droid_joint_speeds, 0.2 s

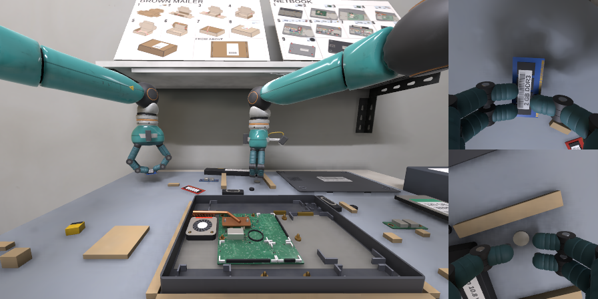R joints 112 37 -84 55 98 -83 -124, 646 -105 830, 0 0 -100, -97 26 0, 18, tips 0 -18 129, 12 17 130, -12 16 130. L joints 107 52 -78 60 -86 86 -32, 650 233 841, 0 0 -100, 45 -89 0, 11, tips 0 15 129, 12 -13 131, -12 -13 131. Torso joints 392. Base. Head 0 8. Camera 189 0 978, 99 0 -14, 0 -100 0

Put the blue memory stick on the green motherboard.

[0.00, 0.00, 0.00, 0.00, 0.00, 0.00, 0.00, 0.86, 0.000, 0.000, 0.000, 0.000, 0.000, 0.000, 0.000, 0.000, 0.000, -0.03, 0.18, 0.02, 0.76, -0.04, -0.03, -0.23, 1.00, 0.000, 0.009, 0.009, 0.000, -0.005, 0.002, 0.000, -0.005, 0.002, 0.000, 0.000, 0.000, 0.00, 0.00, 0.00]
